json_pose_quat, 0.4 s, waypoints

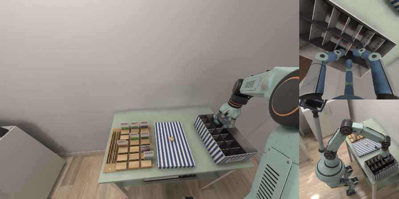R 401 -266 122, -4 -1 -100, 100 1 -4, 24, tips 0 -21 147, 17 10 146, -17 10 146. Base. Camera 63 203 622, 77 -6 -64, -8 -100 0
{"arm": {"position": [0.401, -0.266, 0.122], "rotation": [0.009, -0.702, -0.712, 0.018], "gripper": 0.024, "thumb": [0.000, -0.021, 0.147], "index": [0.017, 0.010, 0.146], "middle": [-0.017, 0.010, 0.146]}, "base": [0.000, 0.000, 0.000]}

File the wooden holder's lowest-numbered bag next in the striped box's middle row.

{"arm": {"position": [0.404, -0.170, 0.150], "rotation": [0.008, -0.702, -0.712, 0.016], "thumb": [0.000, -0.020, 0.147], "index": [0.018, 0.010, 0.147], "middle": [-0.017, 0.010, 0.147]}}
